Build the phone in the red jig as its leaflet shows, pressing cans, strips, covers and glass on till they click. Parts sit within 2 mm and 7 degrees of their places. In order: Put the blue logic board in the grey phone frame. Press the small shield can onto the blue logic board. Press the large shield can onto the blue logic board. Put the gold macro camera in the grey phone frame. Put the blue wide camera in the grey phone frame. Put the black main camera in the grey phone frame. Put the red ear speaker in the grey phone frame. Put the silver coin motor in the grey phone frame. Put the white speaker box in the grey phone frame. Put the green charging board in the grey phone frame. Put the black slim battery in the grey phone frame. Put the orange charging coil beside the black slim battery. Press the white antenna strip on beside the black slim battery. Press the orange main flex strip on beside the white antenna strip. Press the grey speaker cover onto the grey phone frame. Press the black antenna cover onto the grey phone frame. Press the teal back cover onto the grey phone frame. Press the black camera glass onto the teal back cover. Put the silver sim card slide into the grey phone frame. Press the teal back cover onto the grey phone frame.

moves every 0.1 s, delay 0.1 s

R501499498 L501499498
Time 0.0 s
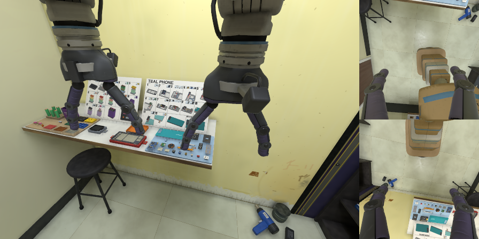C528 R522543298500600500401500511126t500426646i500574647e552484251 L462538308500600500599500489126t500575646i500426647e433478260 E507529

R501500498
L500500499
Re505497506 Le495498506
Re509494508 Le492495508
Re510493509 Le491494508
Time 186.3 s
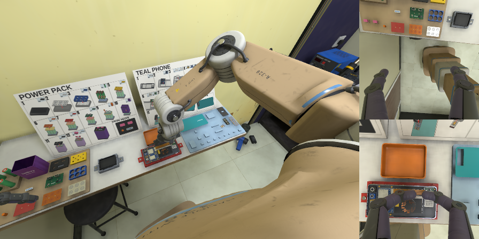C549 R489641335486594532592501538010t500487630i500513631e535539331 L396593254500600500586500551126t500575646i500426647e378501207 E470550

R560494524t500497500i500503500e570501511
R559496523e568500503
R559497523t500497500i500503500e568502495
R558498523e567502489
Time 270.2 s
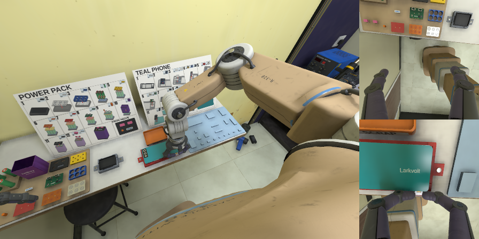C549 R498649320500600500592500538013t500484630i500514630e540546332 L395593254500600500586500551126t500575646i500426647e378501207 E470550

Ri500502500
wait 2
Ri500500501
Ri500499500
hold
R502499497501500500500
R504499493503500501500t500500501
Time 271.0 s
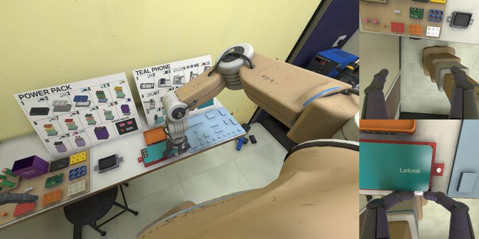C549 R498649320500600500592500538017t500482629i500515630e540546332 L395593254500600500586500551126t500575646i500426647e378501207 E470550

R505499491507500503500i500501500
R505499491511500505500
R503500491514500506500t500505500i500496501
R501502492515500506500
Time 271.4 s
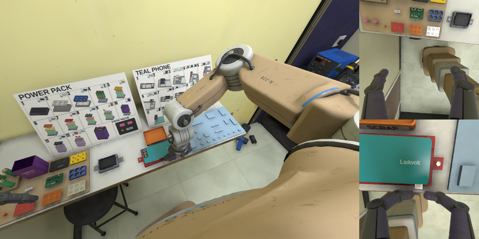C549 R499649317494599513592500538017t500483630i500516630e540547332 L395593254500600500586500551126t500575646i500426647e378501207 E470550

R499503494514500505500t500505500
R497501497514500505500t500504500i500495500
R497500500511499505500t500503500i500495500
R497499503506499503500t500503500i500495500
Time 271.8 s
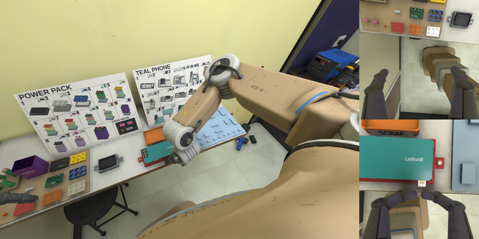C549 R498650315486593533592500539005t500489630i500510631e533552329 L395593254500600500586500551126t500575646i500426647e378501207 E470550

R498499505t500504500i500495500e496496499
R498498506t500504500e498494500
R498497506t500500499i500499499e503497502
R499497505t500505496i500491494
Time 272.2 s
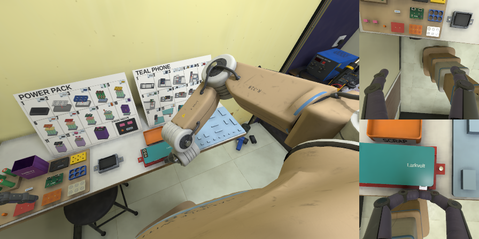C549 R496649318485592536592500539000t500492631i500506632e531551328 L395593254500600500586500551126t500575646i500426647e378501207 E470550

R499497504t500511491i500481486
R499498503t500517487i500475479
R500498502t500518486i500473476
R501498502t500517487i500474478
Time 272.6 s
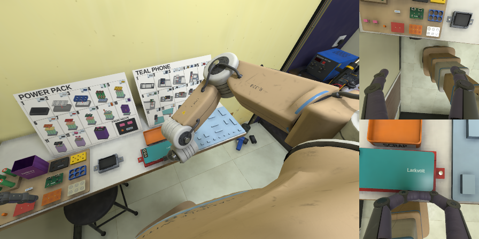C549 R496649320485592536592500539000t500494629i500504629e532550328 L395593254500600500586500551126t500575646i500426647e378501207 E470550

Rt500516488i500475480
Ri500475479
Rt500517487i500474478
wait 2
R503497495
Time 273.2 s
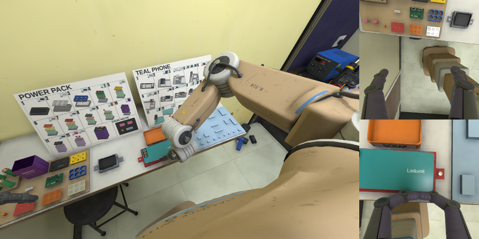C549 R496649320485592536592500539000t500494629i500504629e532550329 L395593254500600500586500551126t500575646i500426647e378501207 E470550

R506495491
R509493495
R512490504
R522483513t500510492i500483486
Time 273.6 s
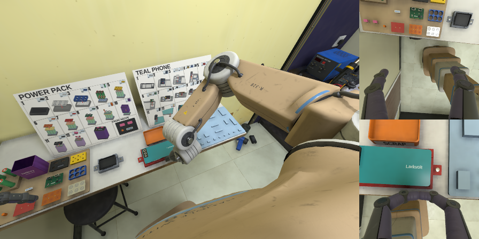C549 R498647318484592536592500539000t500494629i500504629e532550329 L395593254500600500586500551126t500575646i500426647e378501207 E470550

R531477518t500502498i500495496
R535473521t500484502i500518501
R536471522t500494502i500511502
R533474520t500486502i500518502e555482507
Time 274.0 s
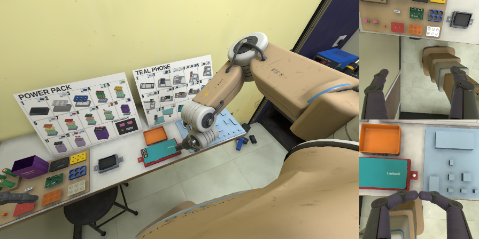C549 R511637327484592536592501539008t500486630i500510629e547541335 L395593254500600500586500551126t500575646i500426647e378501207 E470550

R530477519t500481503i500523506e554487501
R522483514t500477511i500526515e539491497
R513489508t500475515i500520513
R505494503t500484511i500515509
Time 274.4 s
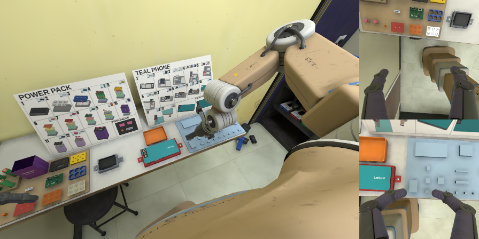C549 R522628334484592536592501539057t500464638i500538641e569535336 L395593254500600500586500551126t500575646i500426647e377501207 E470550

R502497500
hold
hold
hold
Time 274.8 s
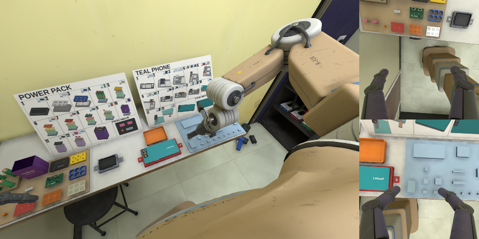C549 R523627335484592536592500539080t500452647i500548647e572534335 L395593254500600500586500551126t500575646i500426647e378501207 E470550

hold
R500499498
hold
hold
hold
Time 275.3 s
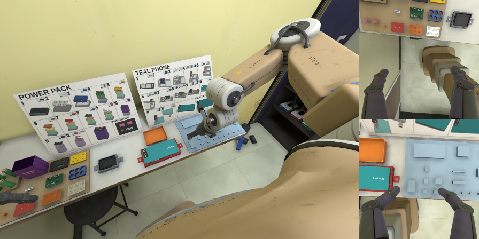C549 R523628335485592536592500539080t500452646i500548647e571534336 L395593254500600500586500551126t500575646i500426647e378501207 E470550

hold
hold
hold
hold
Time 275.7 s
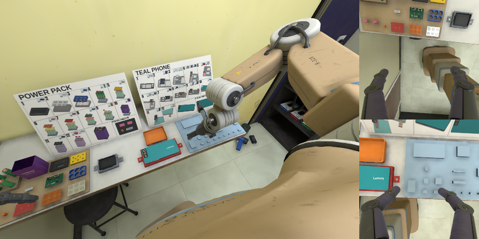C549 R523628335485592536592500539080t500452646i500548647e571534336 L395593254500600500586500551126t500575646i500426647e378501207 E470550

hold
hold
